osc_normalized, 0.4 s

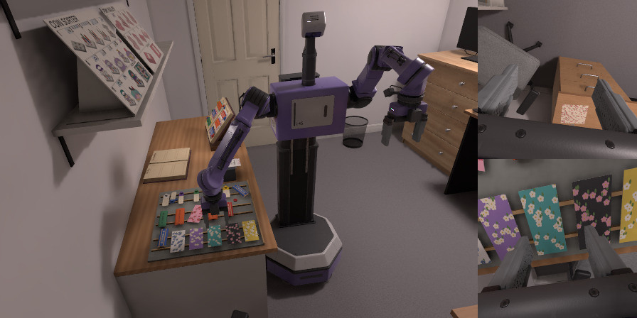R 504 -492 84, 0 0 -100, -2 100 0, 66. L 589 138 410, 0 0 -100, 0 100 0, 94. Base. Camera 1396 -439 884, -86 5 -51, 11 99 -8

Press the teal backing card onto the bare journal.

[-0.002, -0.081, -0.079, 0.000, 0.000, 0.000, -0.40, 0.000, 0.000, 0.000, 0.000, 0.000, 0.000, -1.00, 0.000, 0.000, 0.000]
